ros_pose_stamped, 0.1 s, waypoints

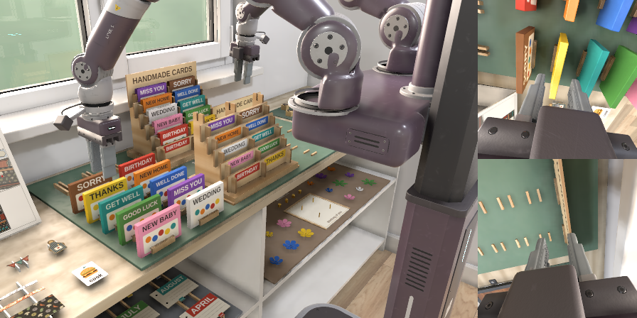R 620 -241 945, 9 0 -100, 100 0 9, 30. L 466 422 885, 0 3 -100, -100 -1 0, 36. Base. Camera -298 857 1289, 59 -69 -42, -76 -65 1
right_pose: {position: {x: 0.6199, y: -0.2412, z: 0.9454}, orientation: {x: 0.706, y: 0.707, z: 0.033, w: 0.032}}
right_gripper: {position: 0.0298}
left_pose: {position: {x: 0.4664, y: 0.4223, z: 0.8852}, orientation: {x: -0.710, y: 0.704, z: 0.011, w: 0.013}}
left_gripper: {position: 0.0355}
base: {forward: 0.0000, left: 0.0000, turn_left: 0.000}

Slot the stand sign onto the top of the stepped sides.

right_pose: {position: {x: 0.6436, y: -0.2538, z: 0.9243}, orientation: {x: 0.705, y: 0.706, z: 0.040, w: 0.039}}
left_pose: {position: {x: 0.4663, y: 0.4222, z: 0.8852}, orientation: {x: -0.715, y: 0.699, z: 0.012, w: 0.016}}
base: {forward: 0.0005, left: -0.0006, turn_left: 0.000}
